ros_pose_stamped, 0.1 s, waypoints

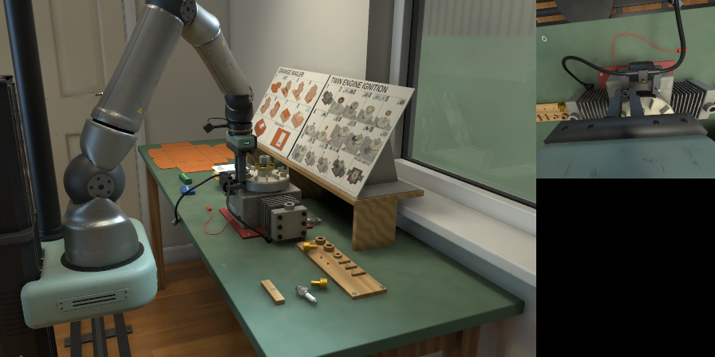R 421 260 153, 0 0 -100, -1 100 0, 12. Base. Camera 42 -991 539, 33 90 -29, 94 -35 0
pose: {position: {x: 0.4208, y: 0.2599, z: 0.1527}, orientation: {x: 0.007, y: -1.000, z: 0.000, w: 0.001}}
gripper: {position: 0.0124}
base: {forward: 0.0000, left: 0.0000, turn_left: 0.000}

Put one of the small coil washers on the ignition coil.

pose: {position: {x: 0.4208, y: 0.2599, z: 0.1447}, orientation: {x: 0.006, y: -1.000, z: 0.000, w: 0.001}}
gripper: {position: 0.0094}
base: {forward: 0.0000, left: -0.0001, turn_left: 0.000}
